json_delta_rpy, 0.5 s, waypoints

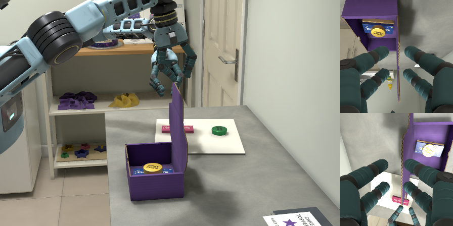R 570 -29 338, 24 2 -97, -97 -10 -24, 20, tips 19 -18 131, 19 18 131, -19 18 131, -19 -18 131. L 544 180 226, 9 -64 -77, 99 10 3, 20, tips 19 18 131, 19 -18 131, -19 -18 131, -19 18 131. Base. Camera 506 -1279 679, 3 94 -34, 100 -3 0

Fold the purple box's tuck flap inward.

{"right": {"position": {"x": 0.1, "y": 4.0, "z": 0.0}, "rotation": {"roll": -0.3, "pitch": 0.0, "yaw": 0.0}, "grip": 0.17, "thumb": {"thumb_x": 0.0, "thumb_y": -0.2, "thumb_z": 0.0}, "index": {"index_x": 0.0, "index_y": 0.0, "index_z": 0.4}, "middle": {"middle_x": 0.0, "middle_y": 0.0, "middle_z": 0.4}, "ring": {"ring_x": 0.0, "ring_y": 0.0, "ring_z": 0.4}}, "left": {"position": {"x": -0.7, "y": 2.6, "z": 0.0}, "rotation": {"roll": -0.2, "pitch": 0.0, "yaw": 0.0}, "thumb": {"thumb_x": 0.0, "thumb_y": -0.1, "thumb_z": 0.0}, "index": {"index_x": 0.0, "index_y": 0.2, "index_z": 0.6}, "middle": {"middle_x": 0.0, "middle_y": -0.3, "middle_z": 0.1}, "ring": {"ring_x": 0.0, "ring_y": 0.0, "ring_z": 0.1}}, "base": {"forward": 0.3, "left": 1.5, "turn_left": 0.0}}
